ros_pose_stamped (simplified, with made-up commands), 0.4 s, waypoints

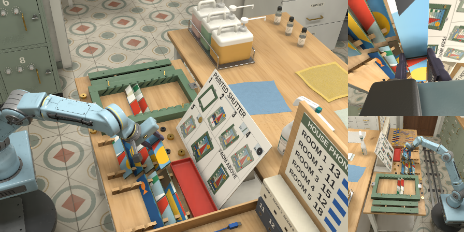R 605 -419 990, 63 -2 -78, 78 -3 63, 39. Base. Camera 329 -1312 1968, 28 69 -67, 93 -36 2
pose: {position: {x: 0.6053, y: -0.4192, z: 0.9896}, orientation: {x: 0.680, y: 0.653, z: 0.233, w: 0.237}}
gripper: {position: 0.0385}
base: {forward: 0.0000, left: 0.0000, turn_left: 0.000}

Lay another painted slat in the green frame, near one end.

pose: {position: {x: 0.6829, y: -0.2935, z: 0.9900}, orientation: {x: 0.683, y: 0.649, z: 0.235, w: 0.238}}
gripper: {position: 0.0290}
base: {forward: 0.0000, left: 0.0001, turn_left: 0.000}
